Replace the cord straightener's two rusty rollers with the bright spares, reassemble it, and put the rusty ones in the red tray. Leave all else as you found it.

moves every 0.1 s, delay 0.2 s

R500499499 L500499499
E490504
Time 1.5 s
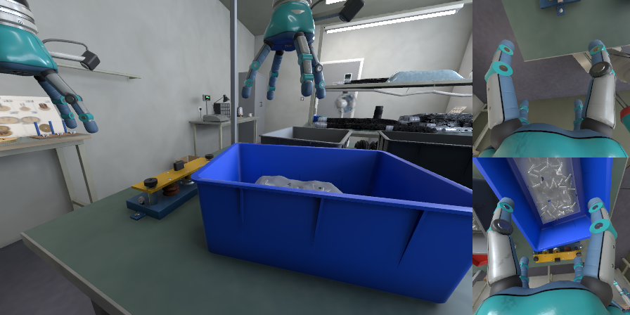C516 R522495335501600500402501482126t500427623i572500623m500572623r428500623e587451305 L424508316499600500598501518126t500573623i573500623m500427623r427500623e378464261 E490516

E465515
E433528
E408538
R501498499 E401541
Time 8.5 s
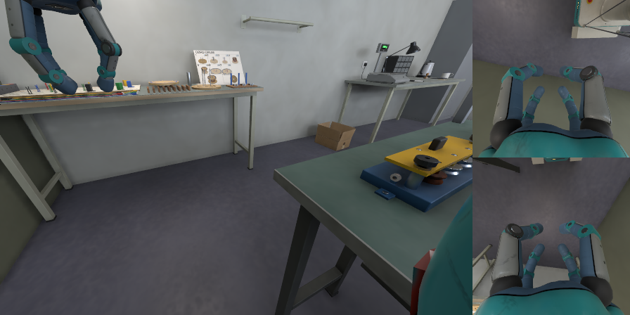C528 R452507311501600499401501514037t500474623i525500623m500525623r475500623e520450333 L408507274499600500599501489038t500526623i525500623m500474623r475500623e380462208 E460529

B529549511
R502498499 B522550501
B515551492
B510551482
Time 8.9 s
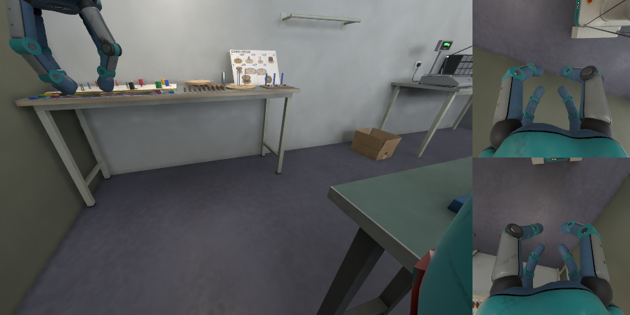C528 R452507311501600499401501514037t500474623i525500623m500525623r475500623e519450334 L408507274499600500599501489038t500526623i525500623m500474623r475500623e380462208 E460529

R502498499 B509552474
L501499501 B512551470
L500499501 B517551464
B523550455
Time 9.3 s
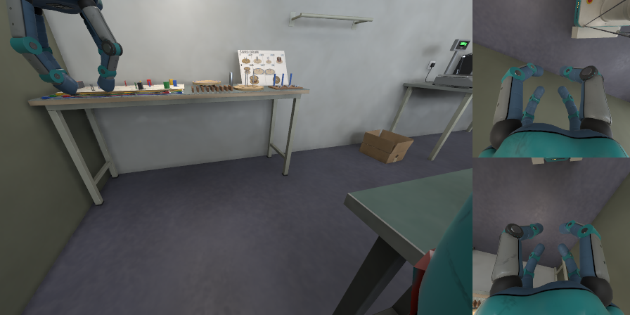C528 R452506311501600500401501514037t500474623i525500623m500525623r475500623e521449333 L408506274499600500599501489038t500526623i525500623m500474623r475500623e380462208 E460529

R501499500 B527549448
B532547443
L501498500 B537545438
R500500501 B542543433
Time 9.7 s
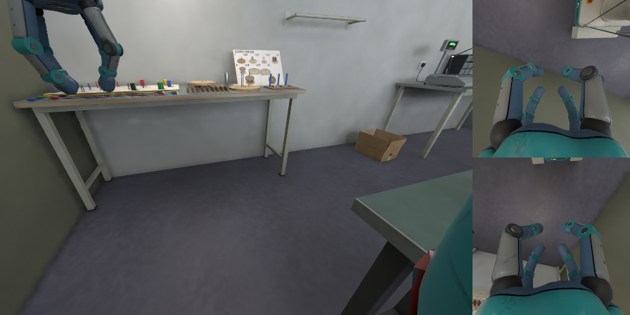C528 R452507311501600500401501514037t500474623i525500623m500525623r475500623e521450334 L408507274499600500599501489038t500526623i525500623m500474623r475500623e379462210 E460529

B546540428
R501499501 B551538424
L501499500 B555535421
B559531417
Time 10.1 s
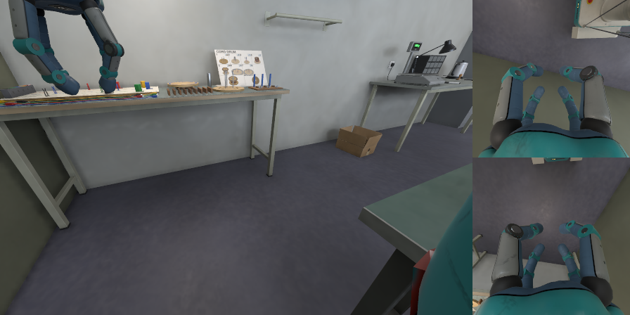C528 R452507311501600500401501514037t500474623i525500623m500525623r475500623e521450334 L408506275499600500599501489038t500526623i525500623m500474623r475500623e380462209 E460529

B563528413
B566524410
L500499501 B570521408
R501499501 L500500502500501500500 B573517406
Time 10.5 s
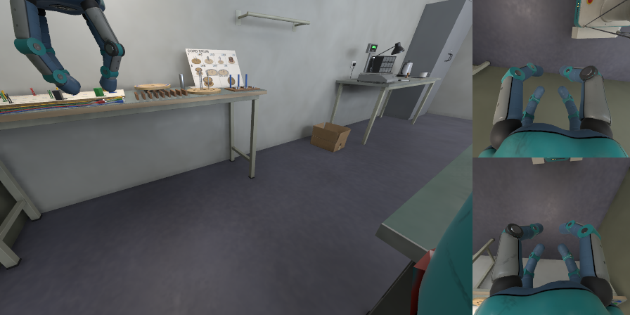C528 R452507312501600500401501514037t500474623i525500623m500525623r475500623e521450334 L408506275499600500599501489038t500526623i525500623m500474623r475500623e380462209 E460529

B575513403
B576509400
B576505399
L501498500 B577500400
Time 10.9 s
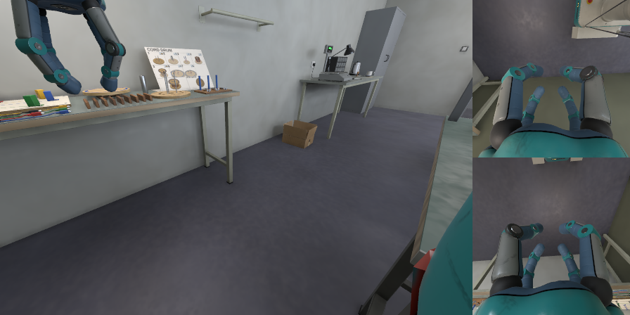C528 R453506312501600500401501514037t500474623i525500623m500525623r475500623e521450334 L408507275499600500599501488038t500526623i525500623m500474623r475500623e380462209 E460529

B577496403
R501500502 B577493409
B577490420
B577487432
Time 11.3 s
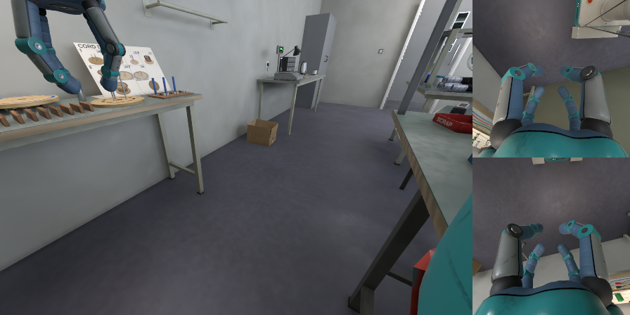C528 R453507312501600500401501514038t500474623i525500623m500525623r475500623e521450334 L408507275499600500599501488038t500526623i525500623m500474623r475500623e380462209 E460529

B575486442
R500498499 B574484452
B573483455
B571481457
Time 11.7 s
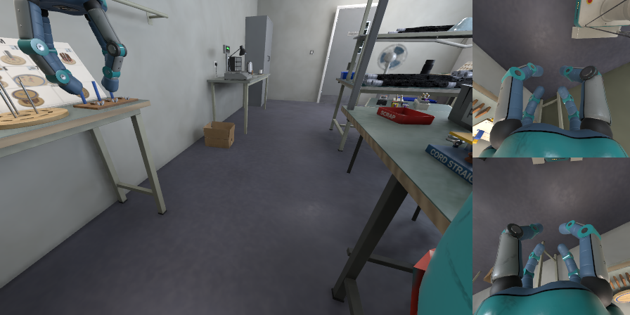C528 R453507312501600500401501514038t500474623i525500623m500525623r475500623e521450334 L408507275499600500599501488038t500526623i525500623m500474623r475500623e380462209 E460529

L501499500500499500500 B569480459
B568479461
B565478464
B561477467
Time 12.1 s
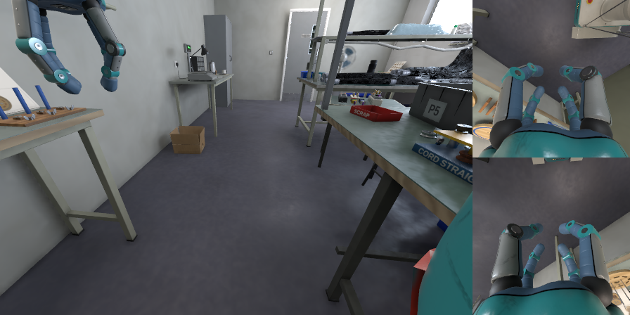C528 R453506312501600500401501514038t500474623i525500623m500525623r475500623e521450334 L408507275499600500599501489038t500526623i525500623m500474623r475500623e380462209 E460529

B557476471
B553474475
B547473479
B543472483
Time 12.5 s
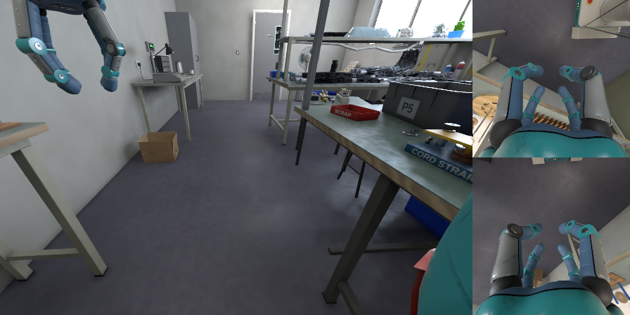C528 R453507312501600499401501514038t500474623i525500623m500525623r475500623e521450336 L408507275499600500599501489038t500526623i525500623m500474623r475500623e378462214 E460529

B538471488
L501498498 B533471493
B527470497
R501498498 B522469502
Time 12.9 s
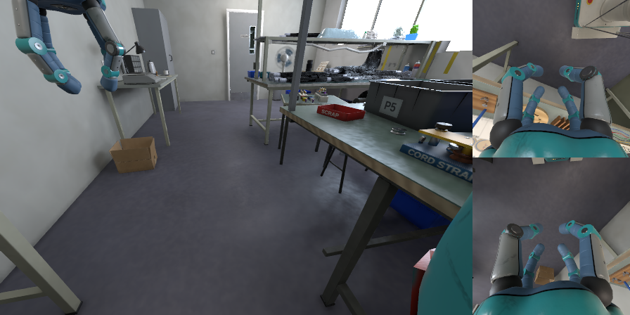C528 R453507312501600499401501514038t500474623i525500623m500525623r475500623e521450335 L408507275499600500599501489038t500526623i525500623m500474623r475500623e379462212 E460529

B516468507
B510467512
L501498498 B504467516
B500467517
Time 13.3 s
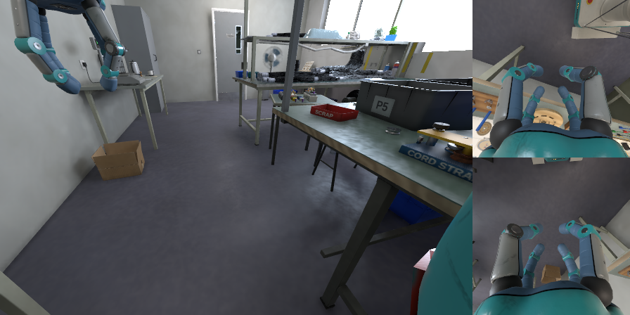C528 R453507312501600499401501514038t500474623i525500623m500525623r475500623e521449333 L408507275499600500599501489038t500526623i525500623m500474623r475500623e380462208 E460529

B498467500
L501499500 B497468476
L502499502 B497468459
R501499500 B498467446
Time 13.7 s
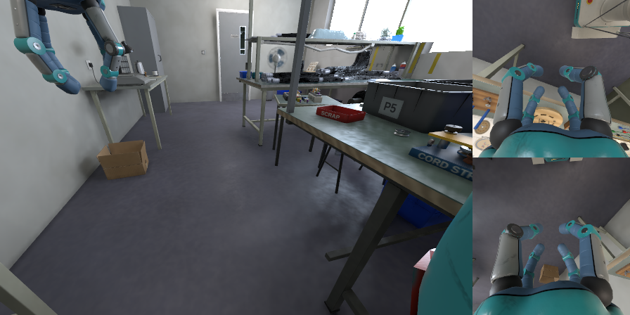C528 R453506311501600500401501514038t500474623i525500623m500525623r475500623e521450334 L408507274499600500599501489038t500526623i525500623m500474623r475500623e380462209 E460529

R501499501 L501499501 B499465441
B499463443
B499460444
B498457441
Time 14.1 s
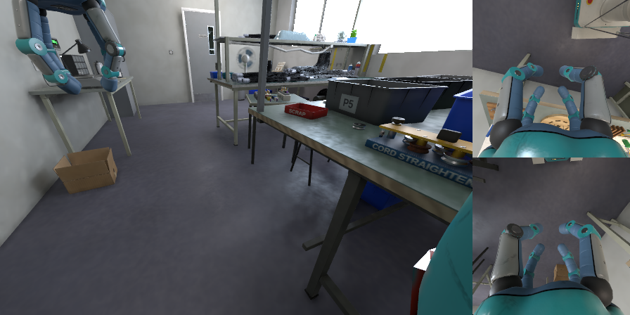C528 R453507312500600500401501514038t500474623i525500623m500525623r475500623e521450334 L408507275499600500599501489038t500526623i525500623m500474623r475500623e380462209 E460529

R501499501 B498454443
B498452444
B499449449
B499445457
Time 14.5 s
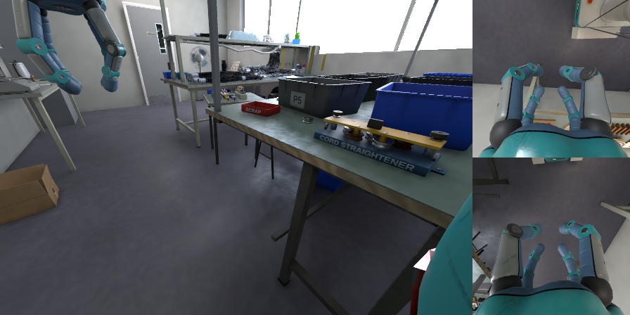C528 R453507312500600499401501514038t500474623i525500623m500525623r475500623e521450334 L408507275499600500599501489038t500526623i525500623m500474623r475500623e380462209 E460529

B498443466
B498440476
B498439474
B499440467
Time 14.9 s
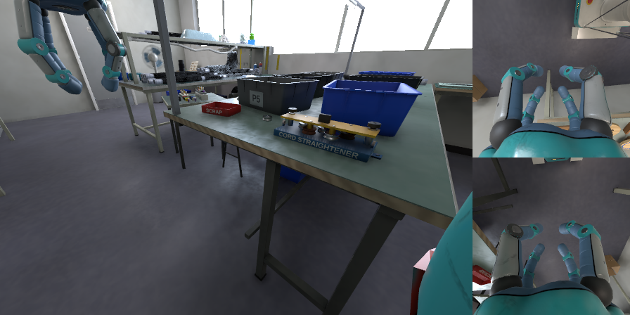C528 R453507312500600499401501514038t500474623i525500623m500525623r475500623e521450333 L409507275499600499599501489038t500526623i525500623m500474623r475500623e380462209 E460529

B500440467
hold
hold
hold
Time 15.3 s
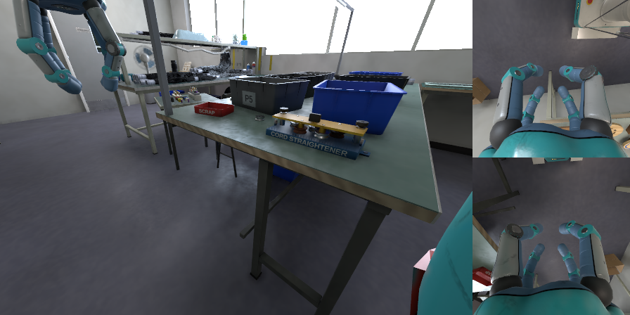C528 R453506312500600500401500514038t500474623i525500623m500525623r475500623e521450334 L409507275499600500599501489038t500526623i525500623m500474623r475500623e380462209 E460529

hold
hold
L500498497
hold
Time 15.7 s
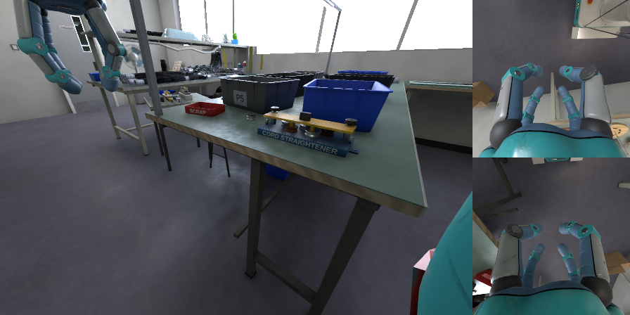C528 R453507312500600499401501514038t500474623i525500623m500525623r475500623e521450334 L409507275499600500599501489038t500526623i525500623m500474623r475500623e380462208 E460529

hold
hold
B500500504
B503499506
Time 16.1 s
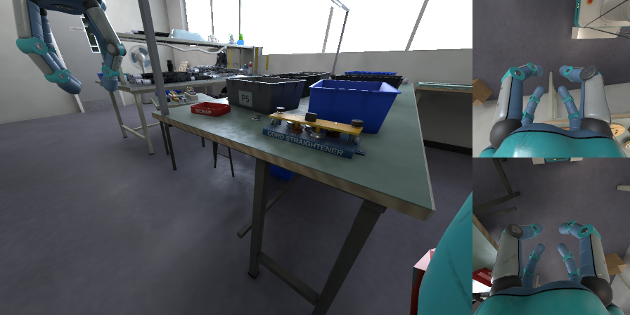C528 R453507312501600500401501514038t500474623i525500623m500525623r475500623e521450334 L408507275499600500599501489038t500526623i525500623m500474623r475500623e380462209 E460529

B512499489
B523498479
B529499469
R500498499 B535498455
